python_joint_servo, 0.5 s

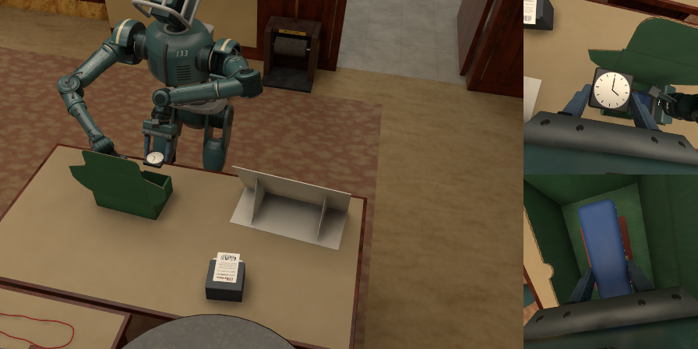R joints 78 20 -98 75 93 -63 -39, 512 -28 53, -2 27 -96, 100 3 -1, 56. L joints 115 36 -110 115 -104 72 -96, 497 120 259, 50 1 -87, 3 -100 0, 67. Torso joints 419. Base. Camera 1584 849 1470, -67 -21 -72, -32 95 2
right.servo_j([1.361, 0.351, -1.705, 1.312, 1.616, -1.107, -0.674])
right.gripper.move(0.056)
left.servo_j([2.008, 0.620, -1.922, 2.000, -1.815, 1.253, -1.681])
left.gripper.move(0.067)
torso.move(0.419)
base.move(0.000, 0.000, 0.000)

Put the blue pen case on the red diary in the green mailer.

right.servo_j([1.325, 0.338, -1.733, 1.276, 1.607, -1.053, -0.698])
right.gripper.move(0.066)
left.servo_j([2.005, 0.620, -1.925, 2.001, -1.820, 1.251, -1.679])
left.gripper.move(0.061)
torso.move(0.421)
